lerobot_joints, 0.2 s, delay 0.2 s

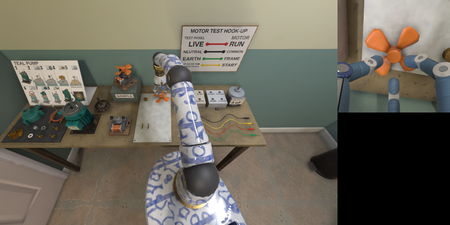R joints 11 61 10 54 -10 65 -53, 677 -73 874, 0 0 -100, 63 78 0, 37, tips 0 -26 147, 23 13 146, -23 14 147. Torso joints 534. Camera 9 125 1549, 56 -21 -80, -36 -93 0
{"j1.pos": 10.9, "j2.pos": 60.9, "j3.pos": 9.6, "j4.pos": 54.1, "j5.pos": -9.5, "j6.pos": 65.4, "j7.pos": -53.3, "grip.pos": 26, "thumb_x.pos": 0.0, "thumb_y.pos": -26.4, "thumb_z.pos": 146.8, "index_x.pos": 22.8, "index_y.pos": 12.9, "index_z.pos": 146.3, "middle_x.pos": -23.1, "middle_y.pos": 13.6, "middle_z.pos": 146.5, "t1.pos": 533.7}

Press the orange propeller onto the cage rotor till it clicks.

{"j1.pos": 10.8, "j2.pos": 64.3, "j3.pos": 9.3, "j4.pos": 54.2, "j5.pos": -9.8, "j6.pos": 61.9, "j7.pos": -53.2, "grip.pos": 26, "thumb_x.pos": 0.0, "thumb_y.pos": -26.5, "thumb_z.pos": 146.8, "index_x.pos": 22.2, "index_y.pos": 12.7, "index_z.pos": 146.5, "middle_x.pos": -22.9, "middle_y.pos": 13.9, "middle_z.pos": 146.6, "t1.pos": 533.7}
